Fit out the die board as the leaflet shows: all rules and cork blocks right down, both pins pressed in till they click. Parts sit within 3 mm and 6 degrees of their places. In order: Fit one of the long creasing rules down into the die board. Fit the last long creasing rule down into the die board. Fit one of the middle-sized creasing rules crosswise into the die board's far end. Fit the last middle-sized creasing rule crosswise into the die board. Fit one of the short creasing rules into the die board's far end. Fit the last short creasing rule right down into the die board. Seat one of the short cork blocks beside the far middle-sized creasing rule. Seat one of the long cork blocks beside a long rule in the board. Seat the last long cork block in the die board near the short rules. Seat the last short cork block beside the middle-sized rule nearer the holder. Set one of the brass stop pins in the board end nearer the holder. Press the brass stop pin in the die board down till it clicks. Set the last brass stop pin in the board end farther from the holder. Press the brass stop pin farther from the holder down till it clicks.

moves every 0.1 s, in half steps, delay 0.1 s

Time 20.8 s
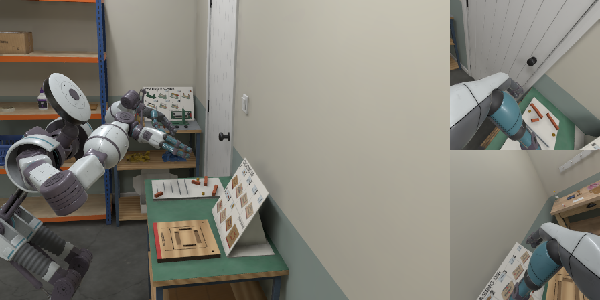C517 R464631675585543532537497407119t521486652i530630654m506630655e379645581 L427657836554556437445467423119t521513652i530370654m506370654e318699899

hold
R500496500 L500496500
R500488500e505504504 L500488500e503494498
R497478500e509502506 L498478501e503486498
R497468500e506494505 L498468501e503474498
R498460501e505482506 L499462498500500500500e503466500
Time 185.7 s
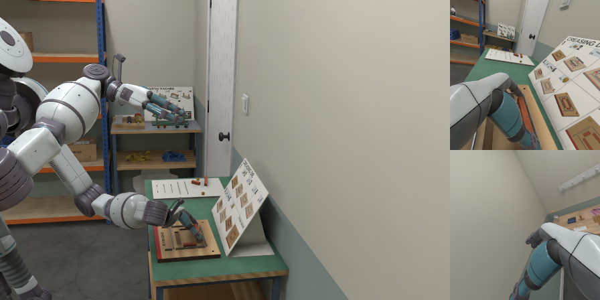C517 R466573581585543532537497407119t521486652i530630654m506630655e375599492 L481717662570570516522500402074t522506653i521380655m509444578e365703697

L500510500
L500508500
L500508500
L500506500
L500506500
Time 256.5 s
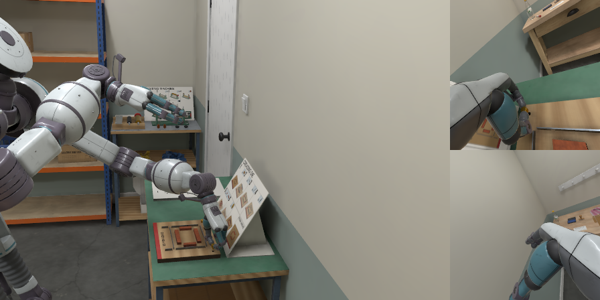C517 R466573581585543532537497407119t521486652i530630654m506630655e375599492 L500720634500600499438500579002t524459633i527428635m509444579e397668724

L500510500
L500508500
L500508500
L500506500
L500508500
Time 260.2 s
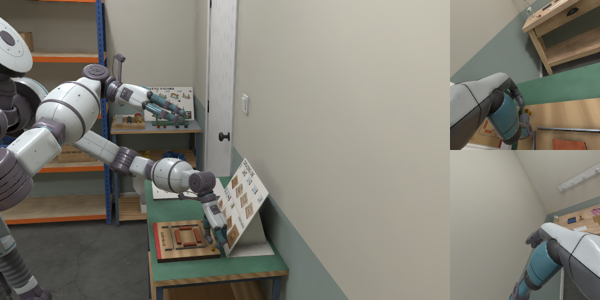C517 R466573581585543532537497407119t521486652i530630654m506630655e375599492 L500719634500600501438499579008t525462633i526422635m509446593e397667725

L500504500i501505500
Lt499498500i500505500
L500506500t499497500i500505500
L500508500t500496500i501505500
L500510500t500495500i500505500
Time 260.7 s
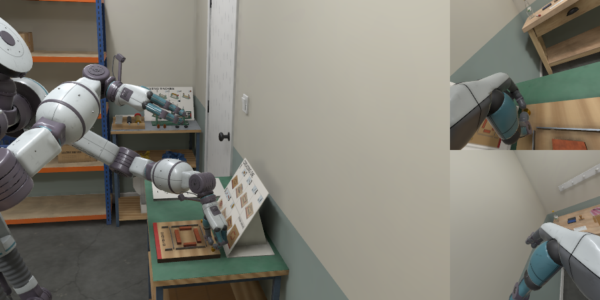C517 R466573581585543532537497407119t521486652i530630654m506630655e375599492 L500720634500600501438499579001t524459634i527430636m509446593e397668724

L500510500t500495500i500504500
L500510500t500495500
L498514501t500495499
L498516501t500496500
L500520503t500496500
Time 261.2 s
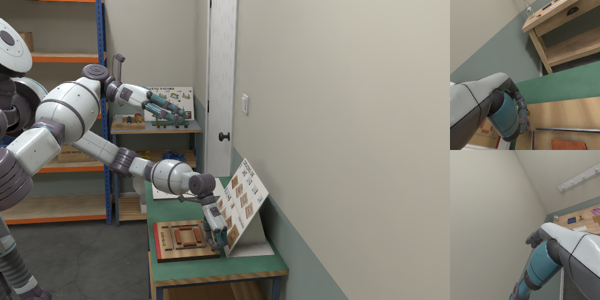C517 R466573581585543532537497407119t521486652i530630654m506630655e375599492 L500721634500600500438500579000t524452633i528435635m509446593e396668724

L500522503t501499499i501502499
L500524503t501494497i501507497m500500497
L500520503t502489494i502512494m500501496e500500503
L500522503t502488494i502512494m500500496
L498524504m500500496
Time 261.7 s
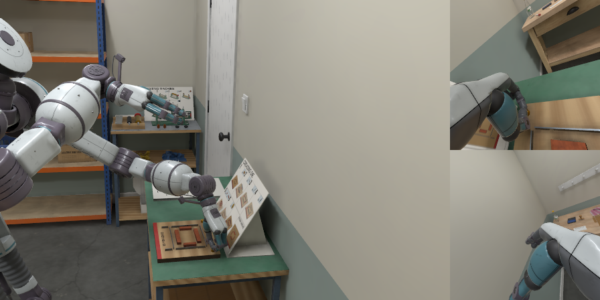C517 R466573581585543532537497407119t521486652i530630654m506630655e375599492 L500722634500600500438500579000t524450632i530437633m509446589e396668724

L497526502m500500496
Lm500500496
R506502501 L503504500500500500500m500500496
R506502501 L501504502m500500496
Lm500500496
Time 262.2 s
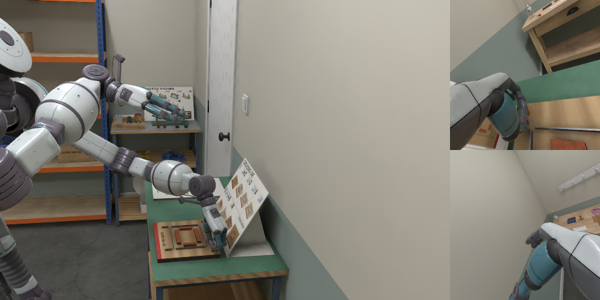C517 R466574581584543532537497407119t521486652i530630654m506630655e375599492 L500722634500600500438500579000t524450632i530437633m509446583e396668724

Lt503488494
Lm500499498
hold
L498504501503500500500t502488495m500499499
L497494502t502500508i498499508m500500502
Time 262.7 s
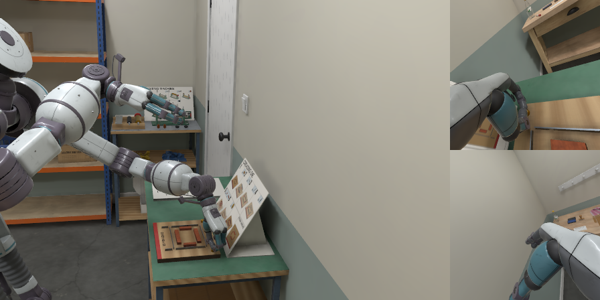C517 R466573581585543532537497407119t521486652i530630654m506630655e375599492 L500722634500600500438500579000t524450632i530437633m509445579e396668724

L498482504t499531522i494466523m500501508
L493470510498498501500t492557519i493439519m500500510
L483468520496494505500t498555510i494438509
L475456533491484512500t499537499i498470497m499500507
L467452547485476516500t502521496i499489497
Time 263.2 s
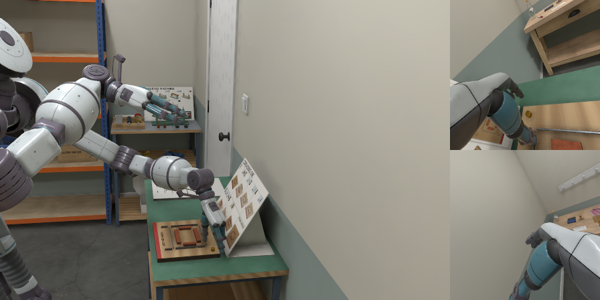C517 R466574580584543532537497407119t521486652i530630654m506630655e375599492 L497714637497600498434500575077t521507654i522374654m509445590e395667730

L462450553480474520500t501507498
L458454554480472520500
L458456551479472518500
L458460551476472518500
R502502499 L458460554476472518500
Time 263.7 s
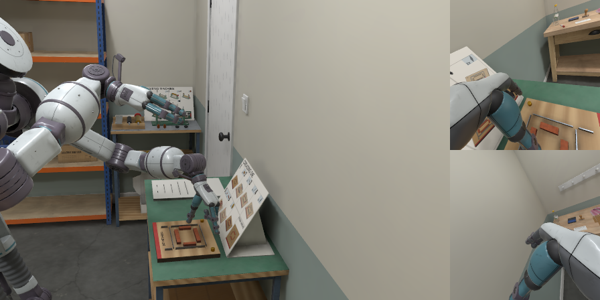C517 R466573581585543532537497407119t521486652i530630654m506630655e375599492 L487703649486597480419500559086t522514652i522370653m508446593e387669742

L456460555476472515500e444506566
L453462554475472513500
L452464556474472512500
L453466557474472512500
L453466557473472510500
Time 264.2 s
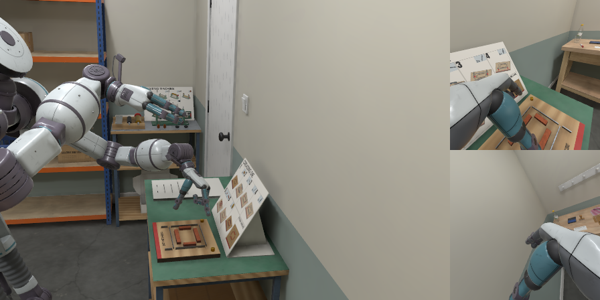C517 R466573581585543532537497407119t521486652i530630654m506630655e375599492 L475692662483588455407500536086t522514652i522370653m508446593e372671759

L452468556472472509500
L449470555473472507500
L450472554474474505500
L454476552475476503500
L461484544480482503500
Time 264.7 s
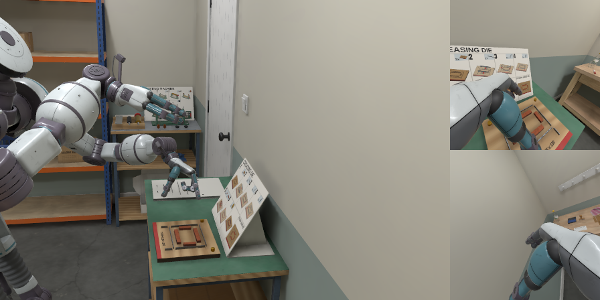C517 R466573581585543532537497407119t521486652i530630654m506630655e375599492 L462682677494572431400500509086t522514652i521370653m508446593e346673777

L467492537487488502500
L478500524493494500500
L488508514
L495508506498500501500
hold
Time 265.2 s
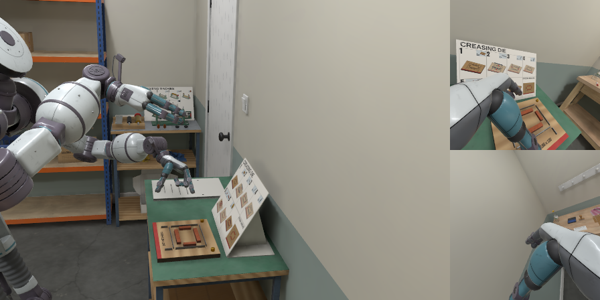C517 R466574581585543532537497407119t521486652i530630654m506630655e375599492 L457681682498568427400500503086t522514652i521370653m508446593e337672782

hold
hold
hold
hold
hold
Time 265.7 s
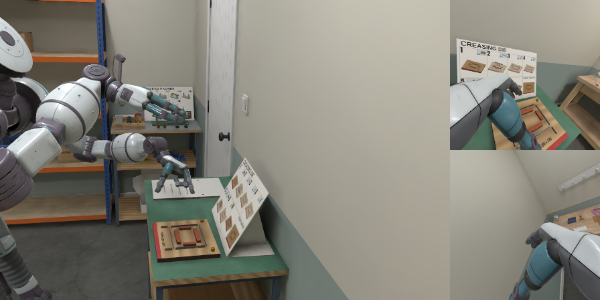C517 R466574581585543532537497407119t521486652i530630654m506630655e375599492 L457682682498568426400500503086t522514652i521370653m508446593e336672782

hold
hold
hold
hold
hold
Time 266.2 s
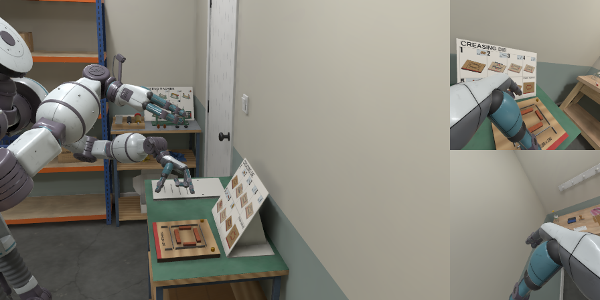C517 R466574581585543532537497407119t521486652i530630654m506630655e375599492 L457682682497568426400500503086t522514652i521370653m508446593e336672782

done
